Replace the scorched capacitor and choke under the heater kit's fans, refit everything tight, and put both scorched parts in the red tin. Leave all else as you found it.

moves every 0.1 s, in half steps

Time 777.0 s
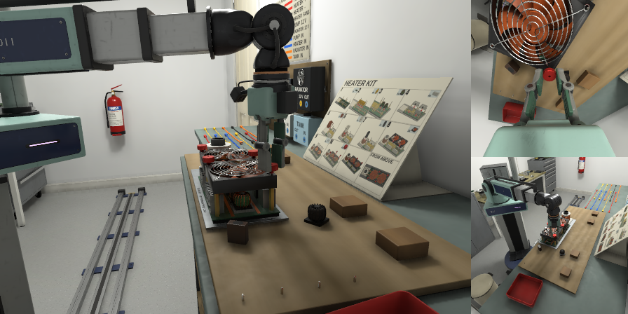C514 R516536396500600500583500555023e491480397

R500500500500662500492
R500500500500664500500
R500500500500662500500
R500500500500662500500
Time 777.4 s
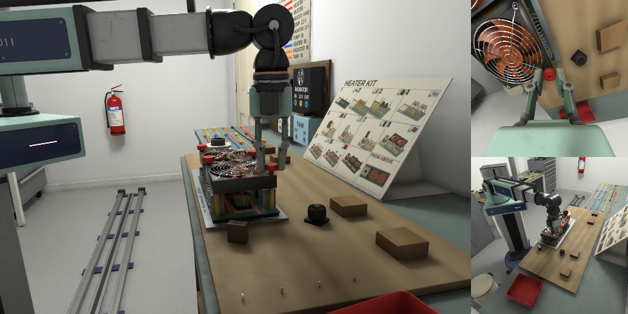C514 R516536396500600500598500480023e491480396

R500500500500662500500
R500500500500664500500
R500500500500664500500
R500500500500664500500
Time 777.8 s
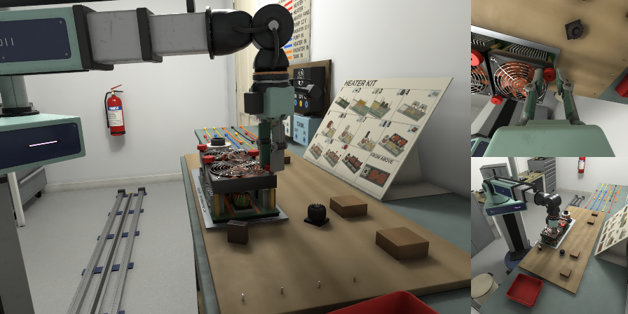C514 R516536396500600500546500411023e491480396

R500500500500664500500
R500500500500662500500
R500500500500662500500
R500500500500662500500
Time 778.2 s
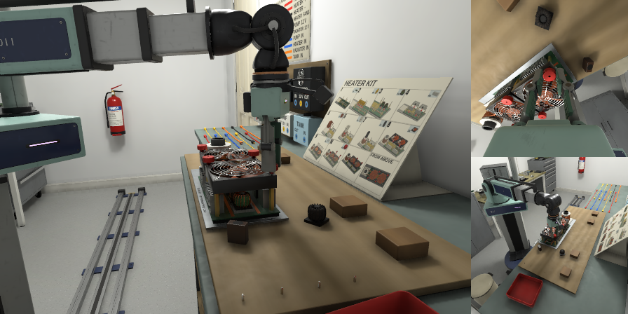C514 R516536396500600500450500414023e491480397

R500500500500664500500
R500500500500664500500
R500500500500664500500
R500500500500664500500
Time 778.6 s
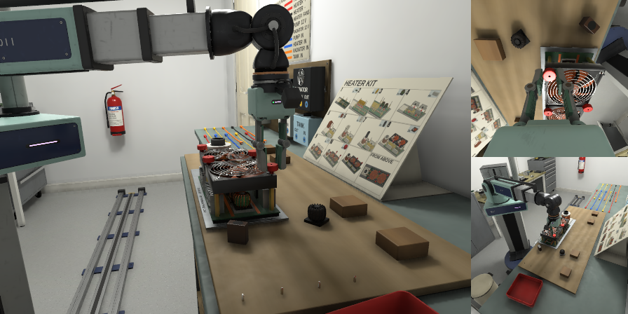C514 R516536396500600500401500486023e491480397

R500500500500662500500
R500500500500662500500
R500500500500662500500
R500500500500664500500
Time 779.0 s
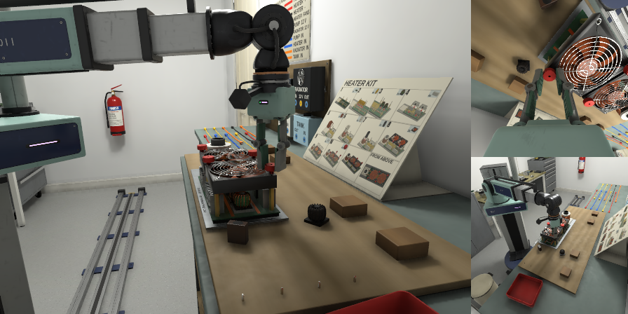C514 R516536396500600500420500560023e491480397

R500500500500656500500
R500500500500614500500
R500500500500566500500
hold
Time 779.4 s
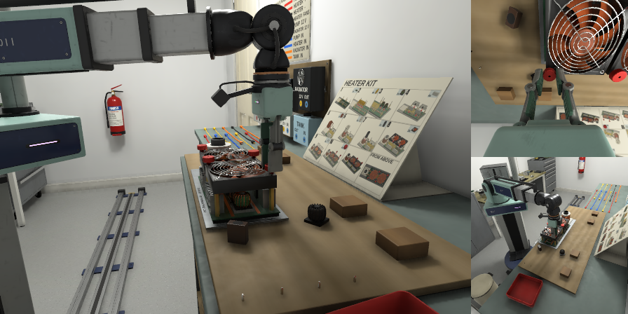C514 R516536396500600500478500597023e491480397

hold
hold
hold
R500500500500450500510
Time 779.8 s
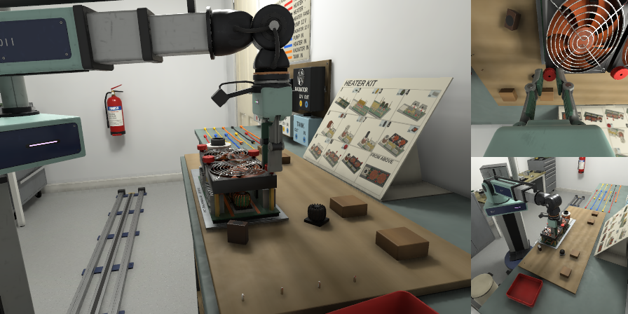C514 R516536396500600500479500598023e491480397

R500500500500400500507
R500500500500360500500
R500500500500346500500
R500500500500340500500
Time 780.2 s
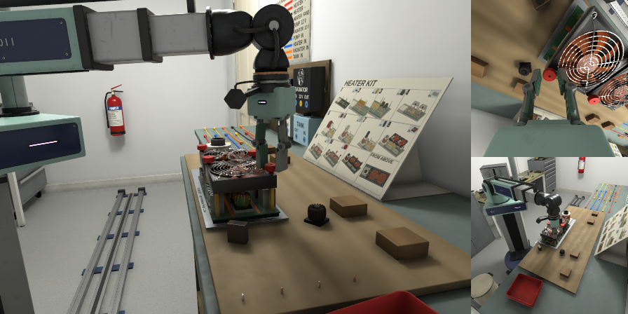C514 R516536396500600500426500568030e491480397

R500500500500338500500
R500500500500336500500
R500500500500336500500
R500500500500338500500
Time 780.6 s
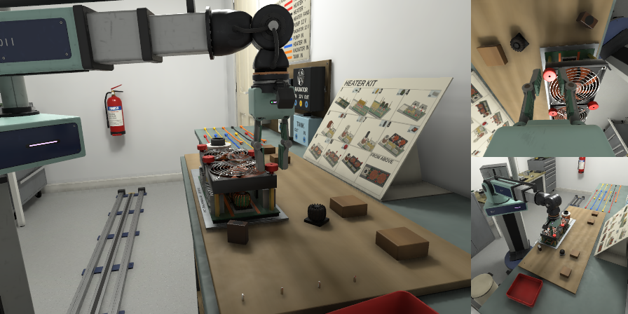C514 R516536396500600500403500474030e491480397

R500500500500338500500
R500500500500338500500
R500500500500336502500
R500500500500336502500
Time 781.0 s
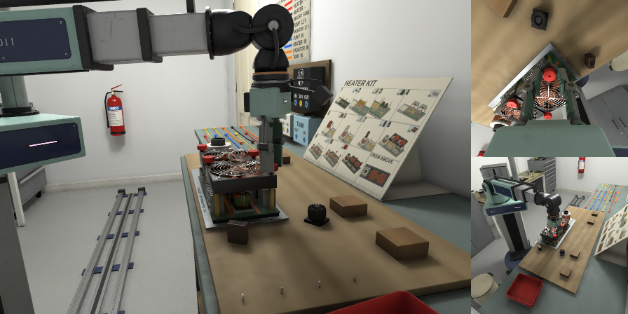C514 R516536396500600500460500408030e491480397

R500500500500336500500
R500500500500338500500
R500500500500338500500
R500500500500338500500
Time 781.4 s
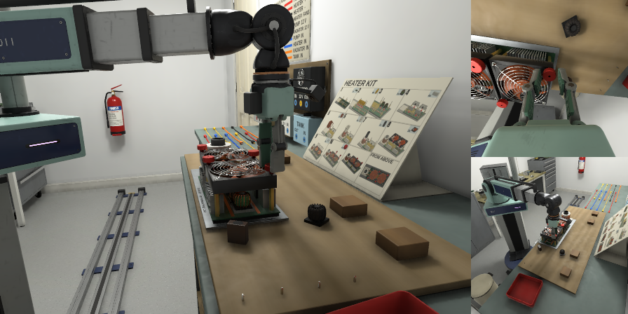C514 R516536396500600500546500411030e491480397

R500500500500336500500
R500500500500336500500
R500500500500336500500
R500500500500338500500
